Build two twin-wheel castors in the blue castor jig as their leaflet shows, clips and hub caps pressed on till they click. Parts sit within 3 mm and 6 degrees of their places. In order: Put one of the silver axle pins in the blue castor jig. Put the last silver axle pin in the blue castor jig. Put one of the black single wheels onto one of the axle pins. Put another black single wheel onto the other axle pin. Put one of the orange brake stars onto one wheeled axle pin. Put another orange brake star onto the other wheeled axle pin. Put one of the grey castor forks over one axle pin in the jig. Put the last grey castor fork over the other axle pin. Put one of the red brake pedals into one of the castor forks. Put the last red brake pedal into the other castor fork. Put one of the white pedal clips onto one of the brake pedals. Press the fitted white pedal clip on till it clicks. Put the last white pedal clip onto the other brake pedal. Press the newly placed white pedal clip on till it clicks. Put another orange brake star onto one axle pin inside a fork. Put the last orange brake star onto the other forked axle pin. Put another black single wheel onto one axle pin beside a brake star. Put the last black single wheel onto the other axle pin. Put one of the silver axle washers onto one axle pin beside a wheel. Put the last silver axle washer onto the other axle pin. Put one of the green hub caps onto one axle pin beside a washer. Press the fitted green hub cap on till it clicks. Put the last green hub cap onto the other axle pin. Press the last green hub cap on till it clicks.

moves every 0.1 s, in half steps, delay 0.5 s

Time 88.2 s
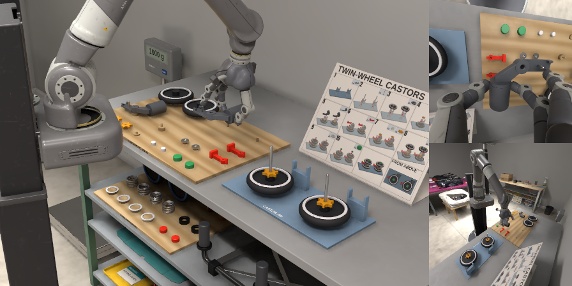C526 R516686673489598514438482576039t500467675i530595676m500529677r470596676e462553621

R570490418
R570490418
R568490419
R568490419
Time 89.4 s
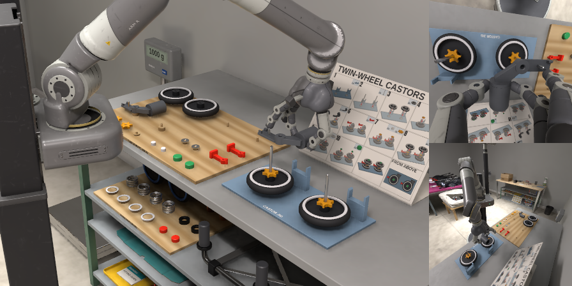C526 R562680619489598514438482576039t500467675i530594676m500529677r470596676e480567600

R552516439
R533524463
R515522483
hold
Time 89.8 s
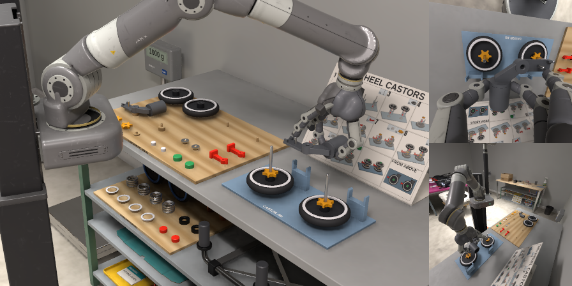C526 R577677600488598514438482576039t500467675i530594676m500529677r470596676e489579594

hold
hold
R502500501
hold
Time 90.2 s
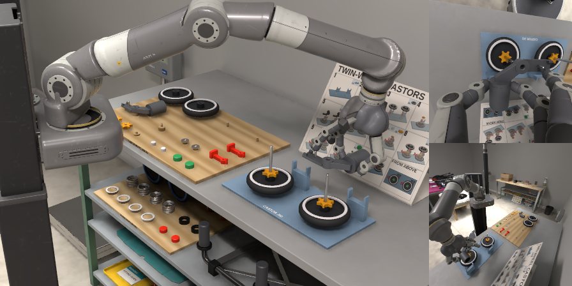C526 R586682589488598514438482576039t500467675i530594676m500529677r470596676e497593590

hold
R498510499498498501500
R498520499495498503500
R500524500
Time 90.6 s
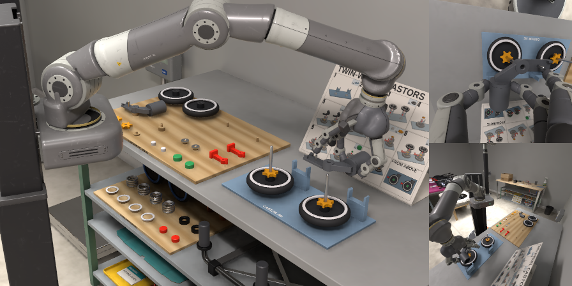C526 R586682589489598514438482576039t500467675i530594676m500529677r470596676e498594590

R502524501
R500536500
R500548500
R500556500
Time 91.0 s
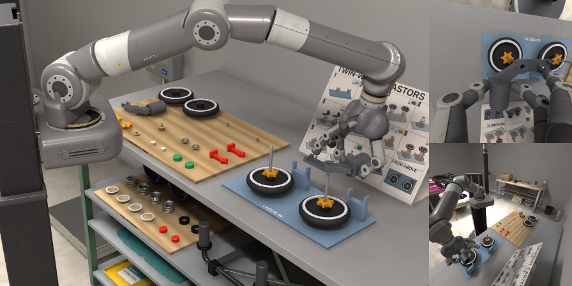C526 R586684589488599512437483576039t500467675i530594676m500529677r470596676e498595590

R500554500
R498546499
R498536499
R500526500500500500500
